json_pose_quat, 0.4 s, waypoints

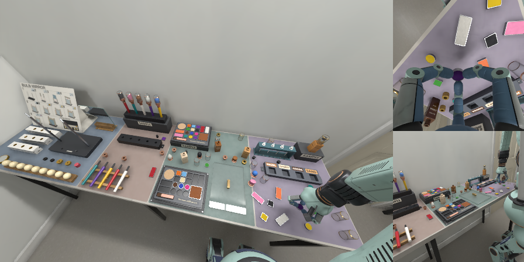R 259 -192 68, 0 -1 -100, 94 33 0, 20, tips 0 -19 132, 15 8 132, -15 9 132. Base. Camera 49 224 713, 65 12 -75, 18 -98 0
{"arm": {"position": [0.259, -0.192, 0.068], "rotation": [0.002, 0.577, 0.816, -0.002], "gripper": 0.020, "thumb": [0.000, -0.019, 0.132], "index": [0.015, 0.008, 0.132], "middle": [-0.015, 0.009, 0.132]}, "base": [0.000, 0.000, 0.000]}

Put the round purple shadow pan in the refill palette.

{"arm": {"position": [0.297, -0.051, 0.070], "rotation": [-0.001, 0.577, 0.817, 0.001], "gripper": 0.005, "thumb": [0.000, -0.017, 0.131], "index": [0.011, 0.006, 0.130], "middle": [-0.012, 0.007, 0.130]}}
